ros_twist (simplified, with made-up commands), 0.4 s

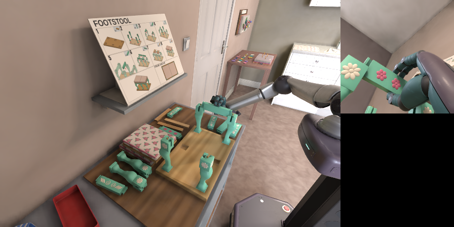R 502 -91 211, 20 98 2, 0 -2 100, 33, tips 15 22 124, 24 70 126, 6 70 125, -10 43 56, -22 42 51. Base. Camera 467 678 659, 29 -78 -55, -93 -36 1

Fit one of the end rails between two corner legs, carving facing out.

twist: {linear: {x: -0.002, y: -0.001, z: -0.020}, angular: {x: 0.00, y: 0.00, z: 0.00}}
gripper: {position: 0.018}
thumb: {thumb_x: 0.004, thumb_y: -0.001, thumb_z: 0.000}
index: {index_x: 0.000, index_y: 0.000, index_z: 0.000}
middle: {middle_x: 0.000, middle_y: -0.003, middle_z: -0.002}
ring: {ring_x: 0.000, ring_y: 0.000, ring_z: 0.000}
little: {little_x: 0.000, little_y: 0.000, little_z: 0.000}
cmd_vel: {linear: {x: 0.000, y: 0.000}, angular: {z: 0.000}}
